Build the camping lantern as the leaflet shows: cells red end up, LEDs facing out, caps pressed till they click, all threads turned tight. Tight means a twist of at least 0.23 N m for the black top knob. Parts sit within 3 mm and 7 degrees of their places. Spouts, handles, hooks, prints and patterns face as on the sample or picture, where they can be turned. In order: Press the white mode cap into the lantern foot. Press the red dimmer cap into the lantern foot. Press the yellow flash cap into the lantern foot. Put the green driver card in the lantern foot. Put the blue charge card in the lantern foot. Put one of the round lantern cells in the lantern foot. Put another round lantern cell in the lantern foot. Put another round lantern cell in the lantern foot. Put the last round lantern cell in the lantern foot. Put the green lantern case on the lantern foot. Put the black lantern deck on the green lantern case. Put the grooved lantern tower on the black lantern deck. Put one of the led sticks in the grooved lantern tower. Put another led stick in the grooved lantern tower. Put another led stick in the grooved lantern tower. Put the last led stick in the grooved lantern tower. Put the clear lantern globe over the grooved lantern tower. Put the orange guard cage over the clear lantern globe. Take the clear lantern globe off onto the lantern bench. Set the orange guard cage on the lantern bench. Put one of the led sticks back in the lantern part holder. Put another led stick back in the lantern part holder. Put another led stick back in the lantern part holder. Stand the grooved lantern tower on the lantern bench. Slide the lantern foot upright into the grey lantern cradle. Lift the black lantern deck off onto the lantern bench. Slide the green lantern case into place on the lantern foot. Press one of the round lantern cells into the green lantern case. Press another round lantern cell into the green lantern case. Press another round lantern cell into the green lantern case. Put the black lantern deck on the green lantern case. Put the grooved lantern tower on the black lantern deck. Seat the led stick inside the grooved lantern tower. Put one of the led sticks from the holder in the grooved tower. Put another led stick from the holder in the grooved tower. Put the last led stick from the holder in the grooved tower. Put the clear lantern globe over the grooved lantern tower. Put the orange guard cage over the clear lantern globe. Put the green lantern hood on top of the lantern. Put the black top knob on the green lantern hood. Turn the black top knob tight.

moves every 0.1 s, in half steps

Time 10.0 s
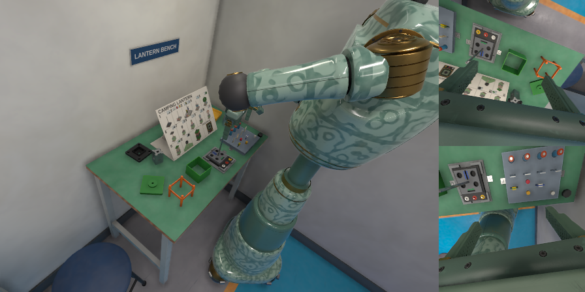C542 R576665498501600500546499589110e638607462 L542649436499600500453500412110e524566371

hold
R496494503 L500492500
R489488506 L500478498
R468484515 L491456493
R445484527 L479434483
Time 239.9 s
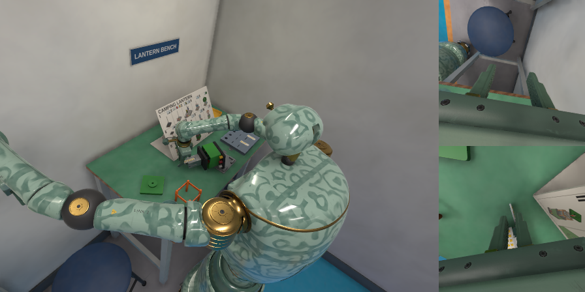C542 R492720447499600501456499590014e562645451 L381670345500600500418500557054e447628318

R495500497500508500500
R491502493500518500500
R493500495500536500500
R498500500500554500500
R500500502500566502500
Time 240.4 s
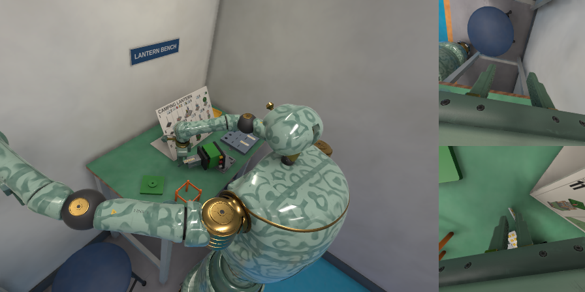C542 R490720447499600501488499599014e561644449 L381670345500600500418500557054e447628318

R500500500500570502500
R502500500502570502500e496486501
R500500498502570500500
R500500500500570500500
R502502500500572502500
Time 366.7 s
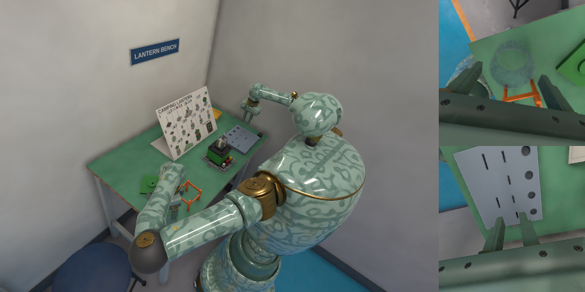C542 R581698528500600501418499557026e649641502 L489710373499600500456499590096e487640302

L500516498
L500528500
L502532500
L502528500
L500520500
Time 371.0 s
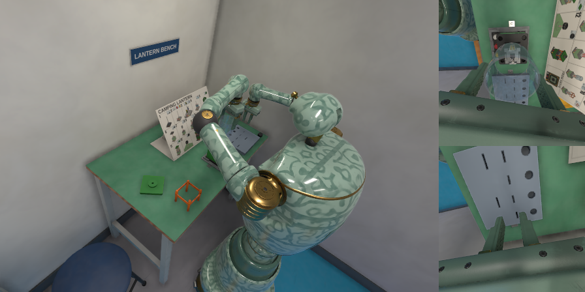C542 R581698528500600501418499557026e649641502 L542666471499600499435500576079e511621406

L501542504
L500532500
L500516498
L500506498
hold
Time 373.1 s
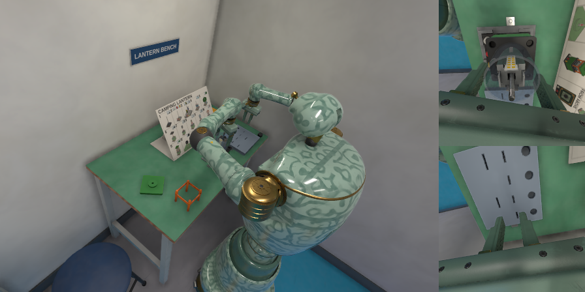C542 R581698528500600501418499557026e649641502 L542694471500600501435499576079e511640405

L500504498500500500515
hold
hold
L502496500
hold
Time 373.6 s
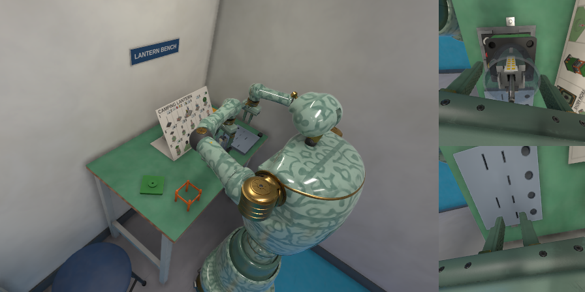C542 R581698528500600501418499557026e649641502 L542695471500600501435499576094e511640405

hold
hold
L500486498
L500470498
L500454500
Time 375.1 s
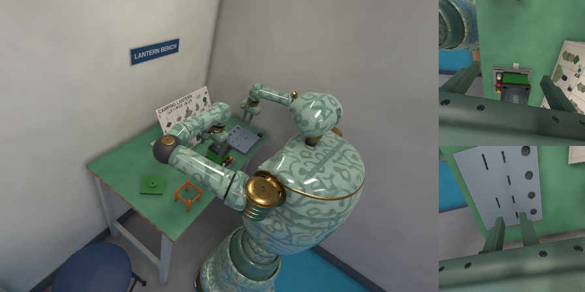C542 R581698528500600501418499557026e649641502 L526681436499600502426498568104e484630376

L456516398498490500500
L456520400498490498500
L456528401498490498500
L457538403498490500500
L460548409498492500500
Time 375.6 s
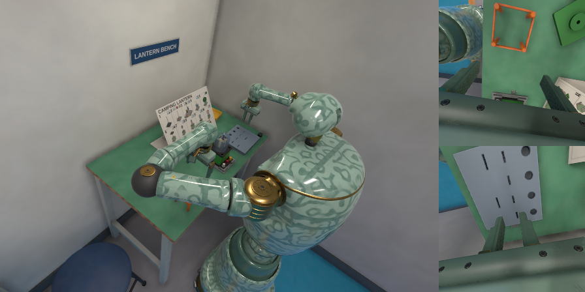C542 R581698528500600501418499557026e649641502 L512689407500600502420499560104e476633347

L468564422498492500500
L474576439498494500500
L484570464
L494556485
L499534496
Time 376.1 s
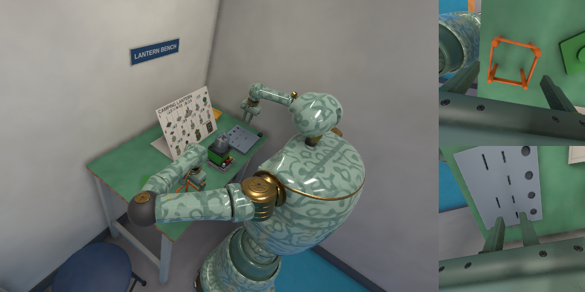C542 R581698528500600501418499557026e649641502 L507706396500600501418499557104e477643330

L500518500
hold
hold
hold
L500510500
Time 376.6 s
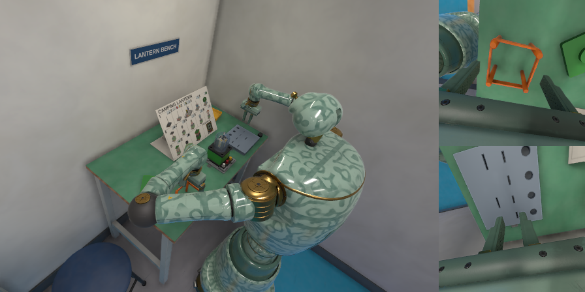C542 R581698528500600501418499557026e649641502 L507708397500600501418499557104e478644330

L500520498
L502530498500498500500
L502536500
L502532500
L500524500
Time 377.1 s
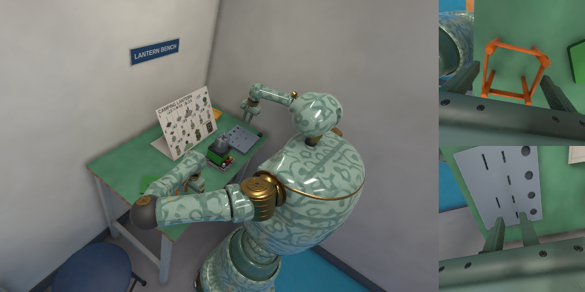C542 R581698528500600501418499557026e649641502 L507716396500600501418499557104e478649330

L500512500
hold
hold
L500500498500500500484
hold
hold
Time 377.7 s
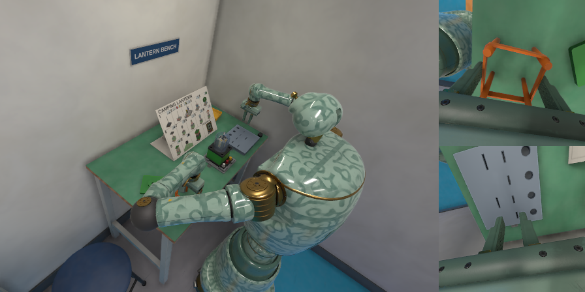C542 R581698528500600501418499557026e649641502 L507717396500600501418499557089e479649330

L502498500500500500497
hold
hold
L500500500500500502496
L500500500500500502508
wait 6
L500500500
hold
L500500500500500500500
hold
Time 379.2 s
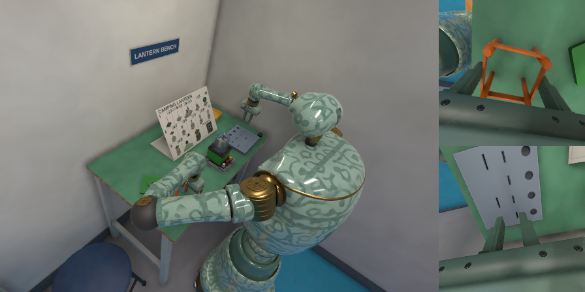C542 R581698528500600501418499557026e649641502 L507717397499600501418499557089e479649331

hold
L500488500
L500470502
L497444507
L492422513
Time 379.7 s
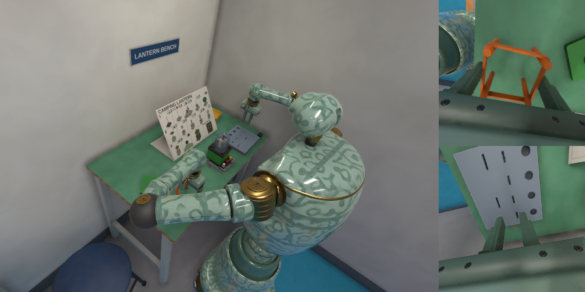C542 R581698528500600501418499557026e649641502 L507713397499600501418499557089e478646331

L488408526
L490406540
L500408553
L513414559
L526424567
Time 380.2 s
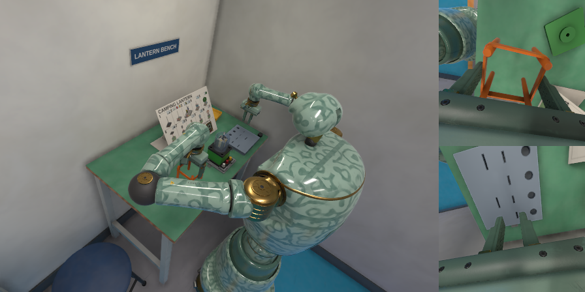C542 R581698528500600501418499557026e649641502 L506686409499600501418499557089e476632343

L537434571
L546446576e517466595
L551456581
L552466585
L552472587
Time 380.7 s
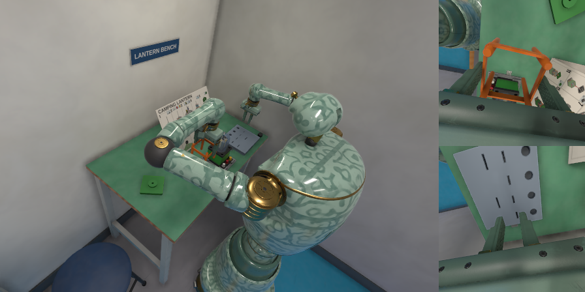C542 R581698528500600501418499557026e649641502 L518672430499600500418499557089e481622368

L554482589
L552488589
L551496591
L551500593502498500500
L551508591e566518577
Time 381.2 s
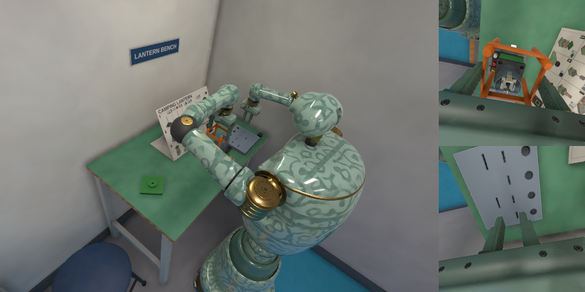C542 R581698528500600501418499557026e649641502 L533670455499600499417500556089e496619393

L546514588504500499500
L537520569
L526524549
L512540524
L501554508
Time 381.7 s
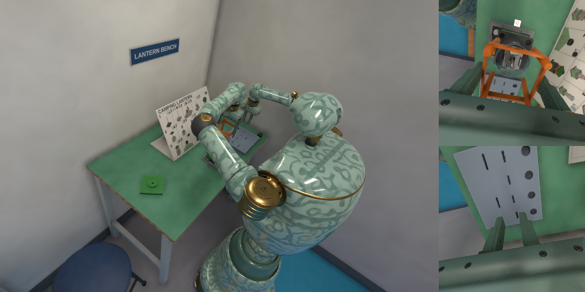C542 R581698528500600501418499557026e649641502 L542676471500600500417499556089e510625406

L498558500
L498550498
L500534498
L500518498
hold
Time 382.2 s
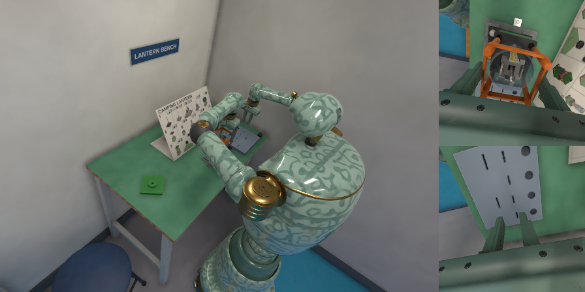C542 R581698528500600501418499557026e649641502 L542687471500600501417499556089e510633406

hold
hold
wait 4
L502504498
L502510498
L500512500
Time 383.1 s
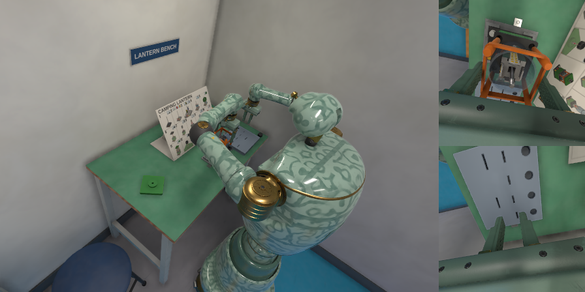C542 R581698528500600501418499557026e649641502 L542689471500600501417499556089e510633405

L500512500
hold
hold
hold
L500506498
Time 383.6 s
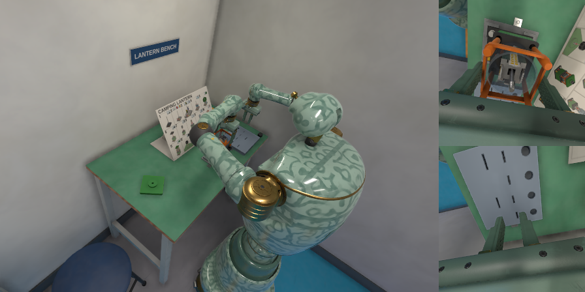C542 R581698528500600501418499557026e649641502 L542691471500600501417499556089e510634405

L500516498
L500522498
L500524500
L500522500
L502516498
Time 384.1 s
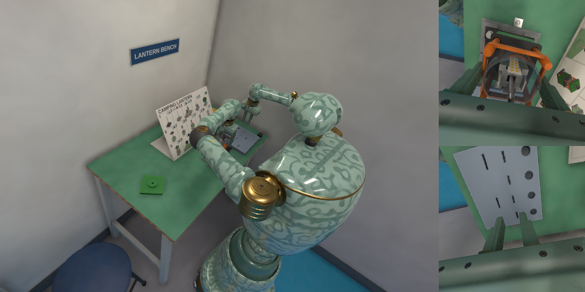C542 R581698528500600501418499557026e649641502 L542697471500600501417499556089e510638405

hold
hold
hold
hold
hold
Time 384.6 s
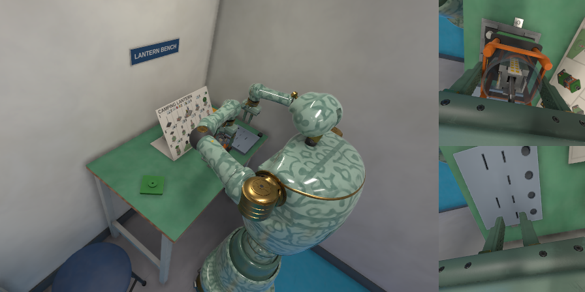C542 R581698528500600501418499557026e649641502 L542697471500600501417499556089e510639405

L500504498500500500513
hold
hold
L502498500
hold
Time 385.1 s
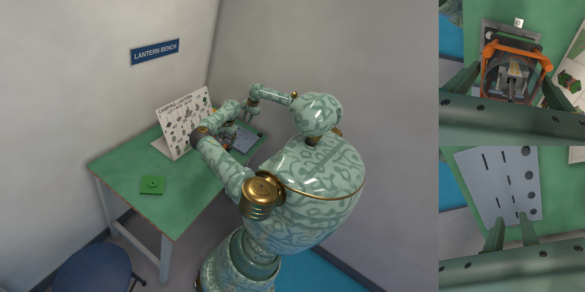C542 R581698528500600501418499557026e649641502 L542697471500600501417499556102e510639405

hold
hold
hold
hold
hold
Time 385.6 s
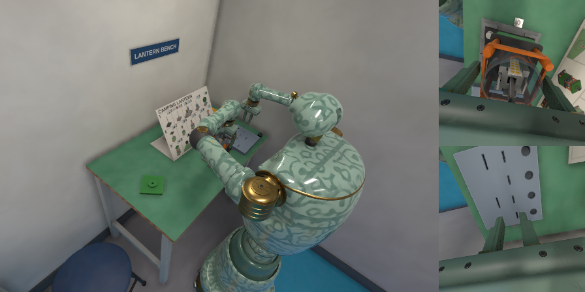C542 R581698528500600501418499557026e649641502 L542697471500600501417499556102e510639405

hold
hold
hold
hold
L500486500
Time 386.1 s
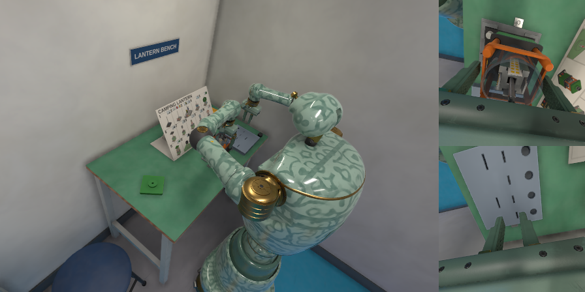C542 R581698528500600501418499557026e649641502 L542697471500600501417499556102e510639405

L500468500
L500446498
L499434496
L495442495500498500500
L486460488500496500500
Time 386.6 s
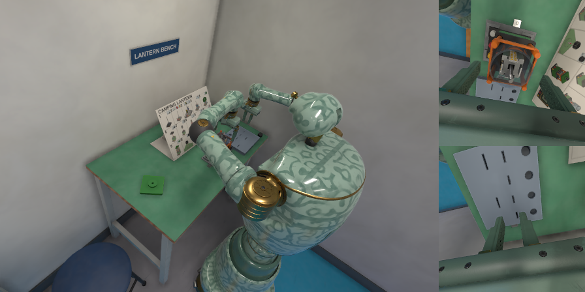C542 R581698528500600501418499557026e649641502 L542684471500600501417499556102e509630405

L465472471500490500500
L442480454500486500500
L426486443498482500500
L419490436498480500500
L417494434500478500500
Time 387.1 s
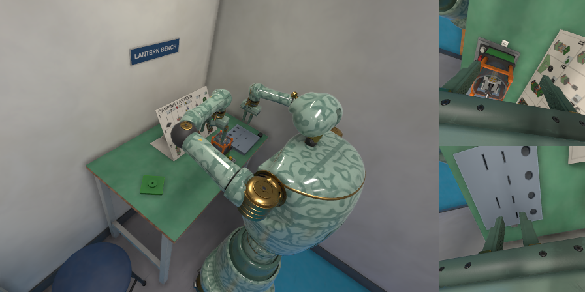C542 R581698528500600501418499557026e649641502 L523679457499600501409499542102e495626392

L415498432500478500460
L415502432498480500460
L417508432498480500469
L417512434498478500500
L417516434498478498500e468518422
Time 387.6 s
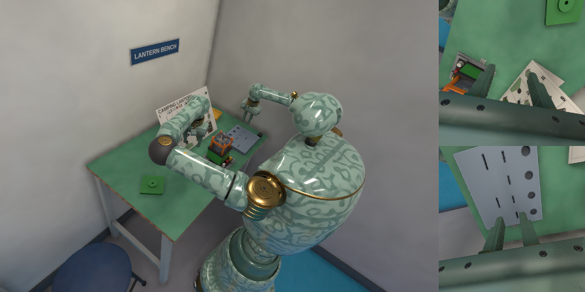C542 R581698528500600501418499557026e649641502 L500681439499600501403499523056e482626371

L417522434498480500500
L419528436500480500500
L422534437500480500500
L424540439498480500500
L428552442498482500500
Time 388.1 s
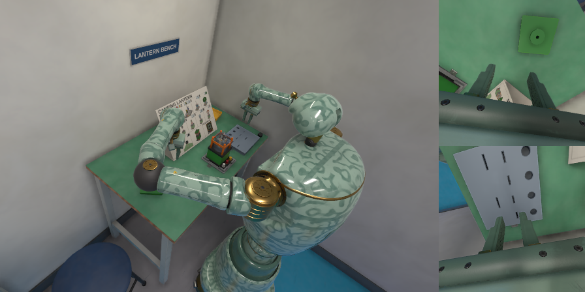C542 R581697528500600501418499557026e649641503 L478690422500600500400500504056e476632351

L434562450500484502500
L442572454500486502500
L451582461500488500500
L465590473500490500500
L477590481500494502500
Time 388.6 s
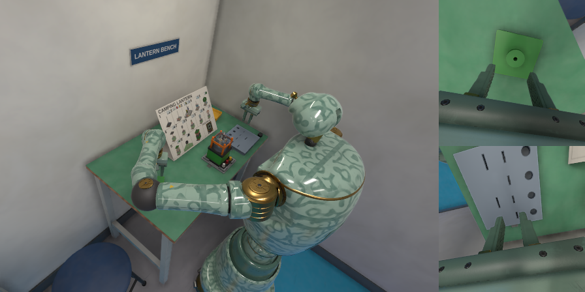C542 R581698528500600501418499557026e649641503 L465713412500600500400500493056e477643342

L488574490500496502500
L497556496
L500534500
L502516500
L500504500
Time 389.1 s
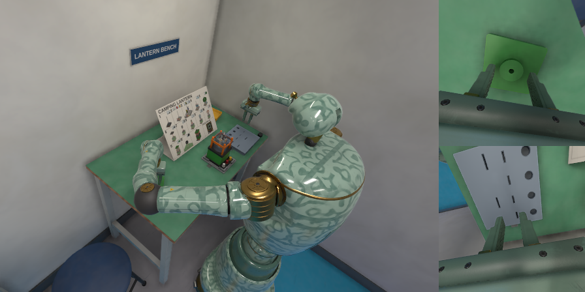C542 R581698528500600501418499557026e649641503 L464724411499600500400499492056e478649342

hold
hold
L502506500
L502514500
L500516500
L500514500500502500500
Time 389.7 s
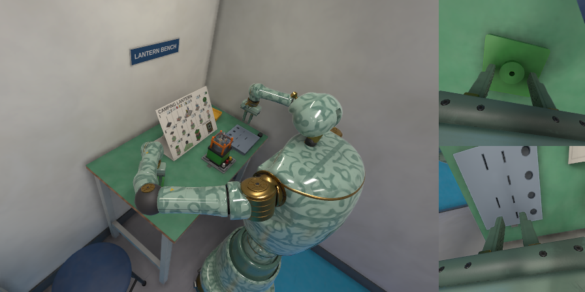C542 R581698528500600501418499557026e649641503 L464726411499600500400499492056e478651343

hold
L502502500
L502500500500500500480
hold
hold
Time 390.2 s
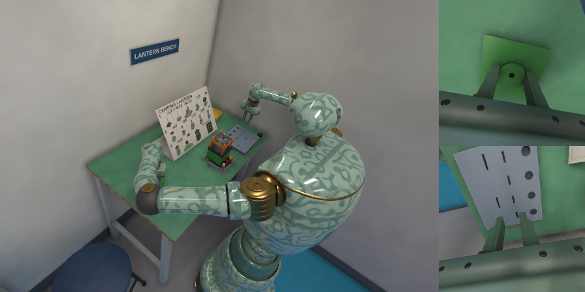C542 R581698528500600501418499557026e649641503 L464727412499600500400499493041e478651343

hold
L500498500500500500493
L500498500500500500504
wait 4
L502486500
L502468500
L502440502
L507418503500502500500
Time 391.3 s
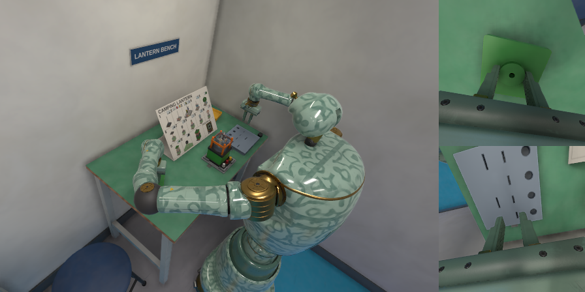C542 R581698528500600501418499557026e649641503 L464721412499600500400499493041e478648342

L514404510500504500500
L523398517500506498500
L532400523500508498500
L541404530500510500500
L550412537500512500500
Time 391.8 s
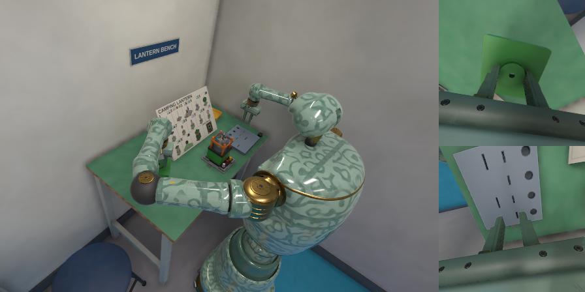C542 R581698528500600501418499557026e649641503 L471694417499600501400499499041e476636344

L557422544498514498500
L564432551498516500500
L571438554500518500500
L576448557500518500500
L578458559500520500500
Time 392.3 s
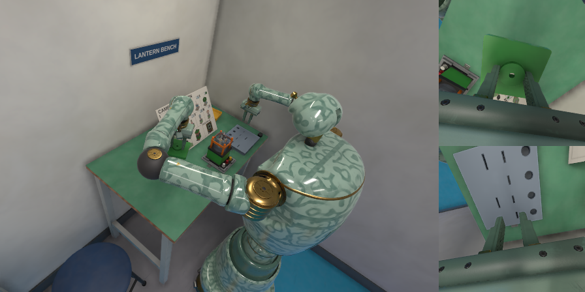C542 R581698528500600501418499557026e649641503 L489676431499600500401499514041e478625359

L580466562502520498500
L583472564502520498500
L585480564500520500500
L585486564500522500500
L585492564502522500500
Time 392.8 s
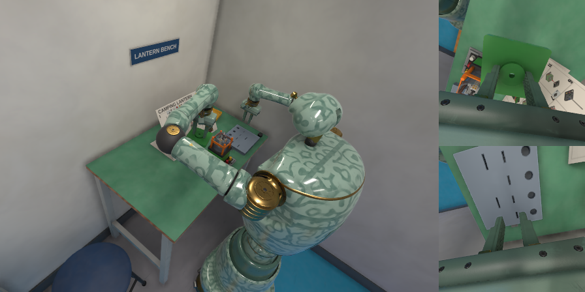C542 R581698528500600501418499557026e649641503 L510670446499600500405499531041e487620380

L585494566502522500500
L585500564502520500500
L583506564502520500500
L578512561502520500500
L571518554502518500500
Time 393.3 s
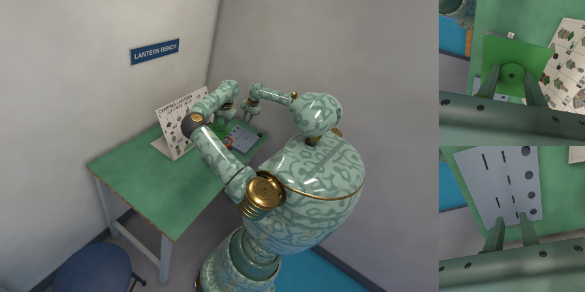C542 R581698528500600501418499557026e649641503 L535671465500600500414500551041e504621400

L550522537502512500500
L527522520502506500500
L509518509
L500512502
L500506500
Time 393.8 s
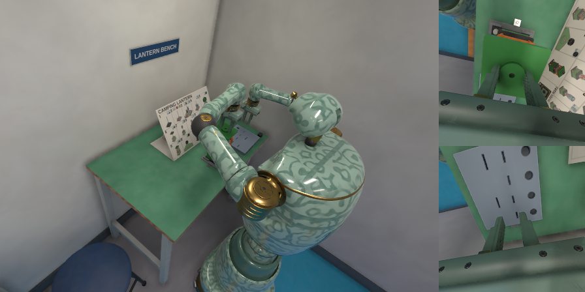C542 R581698528500600501418499557026e649641503 L542675471500600500417500556041e510625406

hold
hold
hold
L500506498500502502500
L500514498
L502518498
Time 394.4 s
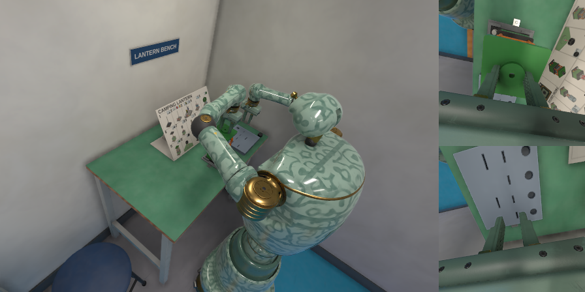C542 R581698528500600501418499557026e649641503 L542678471499600501418499557041e510626406

L500518498
L500510500
hold
hold
hold
L500506498
